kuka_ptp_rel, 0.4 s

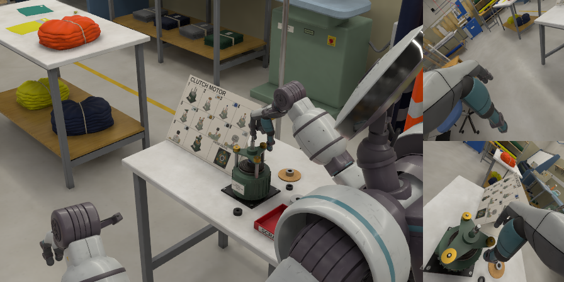R joints 56 27 3 95 20 -92 10, 802 -450 951, -1 0 -100, 98 -21 -1, 49, tips 21 10 153, 21 105 154, 9 54 93. L joints 40 39 11 120 41 -99 11, 634 436 1001, 0 0 -100, -100 0 0, 119, tips 21 13 152, 30 -130 154, 6 -130 154. Torso joints 469. Base. Camera -319 856 1924, 63 -60 -49, -69 -73 0

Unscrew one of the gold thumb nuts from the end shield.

R: PTP_REL {A1 3.89, A2 0.35, A3 -0.77, A4 -7.11, A5 0.33, A6 2.86, A7 -2.18}
R: GRIP(48.6)
R: SET_thumb({thumb_x 0.4, thumb_y 1.2, thumb_z -0.1})
L: PTP_REL {A1 0.06, A2 -0.01, A3 -0.08, A4 -0.11, A5 -0.03, A6 0.03, A7 -0.02}
